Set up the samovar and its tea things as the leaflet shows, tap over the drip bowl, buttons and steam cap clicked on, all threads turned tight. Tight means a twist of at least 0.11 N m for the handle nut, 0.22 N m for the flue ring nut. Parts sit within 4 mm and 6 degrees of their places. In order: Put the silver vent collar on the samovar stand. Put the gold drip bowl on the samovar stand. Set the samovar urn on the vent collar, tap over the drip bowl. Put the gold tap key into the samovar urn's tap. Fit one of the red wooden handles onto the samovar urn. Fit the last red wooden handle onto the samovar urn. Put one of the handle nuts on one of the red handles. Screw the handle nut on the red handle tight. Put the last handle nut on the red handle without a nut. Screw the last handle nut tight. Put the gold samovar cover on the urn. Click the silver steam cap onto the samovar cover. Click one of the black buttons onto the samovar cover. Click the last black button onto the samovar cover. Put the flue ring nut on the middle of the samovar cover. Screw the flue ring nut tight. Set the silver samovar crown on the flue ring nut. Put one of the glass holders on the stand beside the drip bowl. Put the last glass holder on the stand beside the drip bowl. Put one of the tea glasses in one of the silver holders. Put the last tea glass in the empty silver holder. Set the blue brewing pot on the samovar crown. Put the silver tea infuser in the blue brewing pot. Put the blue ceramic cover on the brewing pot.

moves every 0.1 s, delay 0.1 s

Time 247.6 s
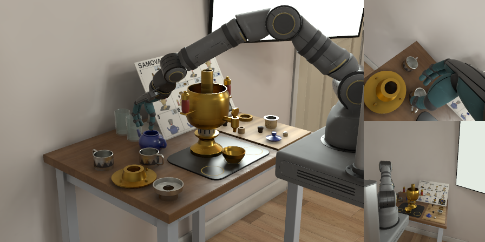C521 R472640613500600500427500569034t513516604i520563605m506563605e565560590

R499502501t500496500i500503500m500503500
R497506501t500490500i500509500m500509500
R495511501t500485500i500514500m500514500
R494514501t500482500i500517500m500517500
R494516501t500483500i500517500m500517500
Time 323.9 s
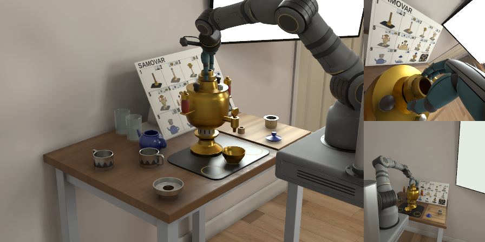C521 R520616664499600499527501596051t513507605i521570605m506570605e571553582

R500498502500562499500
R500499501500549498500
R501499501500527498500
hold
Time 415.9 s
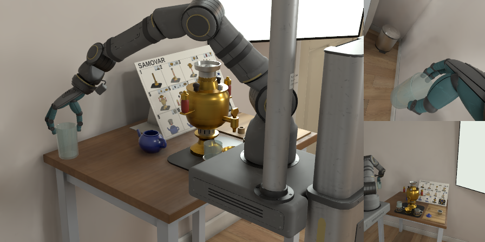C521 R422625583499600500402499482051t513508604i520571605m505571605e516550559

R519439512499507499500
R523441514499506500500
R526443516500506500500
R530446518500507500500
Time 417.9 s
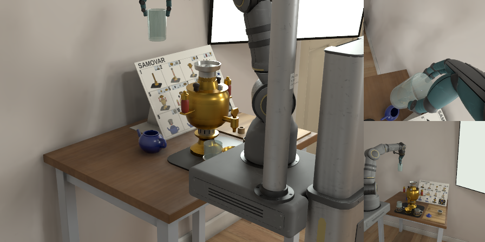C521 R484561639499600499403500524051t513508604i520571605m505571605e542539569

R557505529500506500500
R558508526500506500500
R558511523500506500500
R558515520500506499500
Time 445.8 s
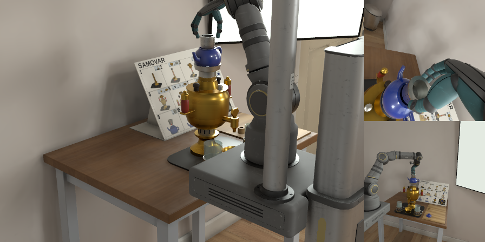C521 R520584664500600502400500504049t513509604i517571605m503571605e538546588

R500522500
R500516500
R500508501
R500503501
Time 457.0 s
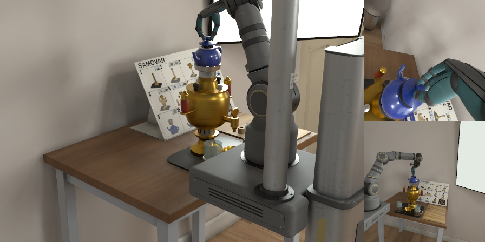C521 R520586664498600504400497504009t514527604i518550605m503549605e538545587

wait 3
Rt500503499i500498499m500498499
Rt500501500i500499500m500499500
Rt500499500i500501500m500501500
Rt500498500i500502500m500502500
Rt500498500i500503500m500503500
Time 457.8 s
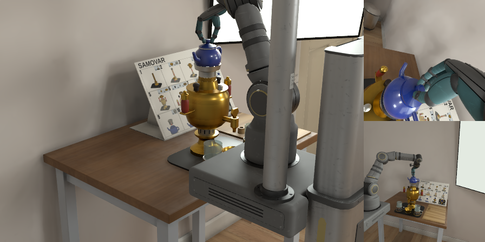C521 R520587664498600504400498504013t514525604i518552605m503550606e538545587

Rt500497500i500503500m500503500
Rt500492500i500508500m500511500
Rt500494500
Rt499495500i500506500
hold
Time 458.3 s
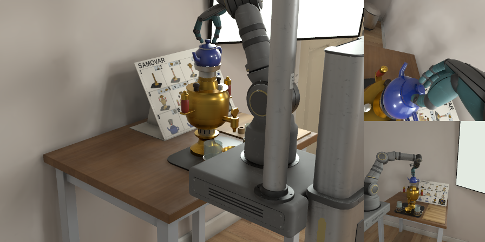C521 R520587664498600504400498504028t513519604i518559605m503560606e538545587

hold
hold
R501494500
R503482499
R513475492
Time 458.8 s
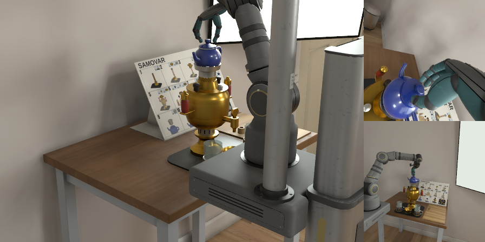C521 R520586664498600504400498504030t513518604i518561605m503561606e538545587

R528475482
R541481472500500501500
R548485468
R549489466
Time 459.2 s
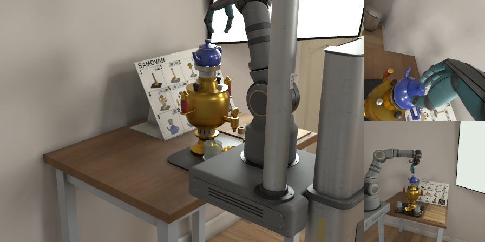C521 R531577657497600504400497504030t513518604i518561605m503561606e543542582

R549492467
R546495469
R540499473
R528501480
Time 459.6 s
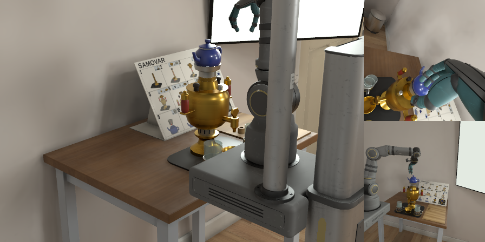C521 R549575645497600504400496504030t513518604i518561605m503561606e554538572

R515501490
hold
R500500501
hold
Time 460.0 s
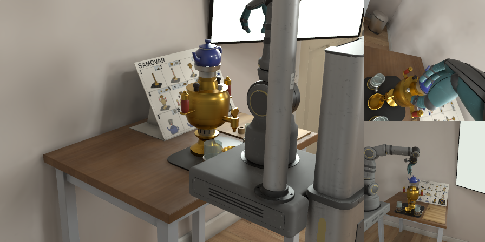C521 R555575641497600504400497504030t513518604i518561605m503561606e559537568

hold
hold
hold
hold
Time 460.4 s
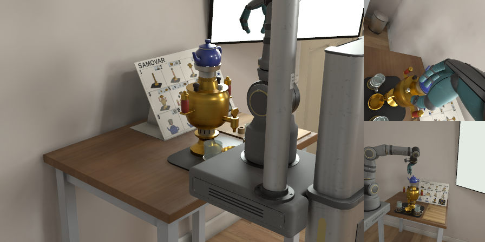C521 R554575641497600504400497504030t513518604i518561605m503561606e559537568

hold
hold
hold
hold
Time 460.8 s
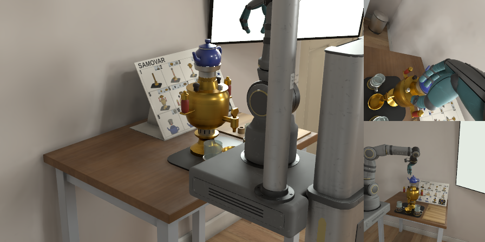C521 R554575641497600504400497504030t513518604i518561605m503561606e559537568

done
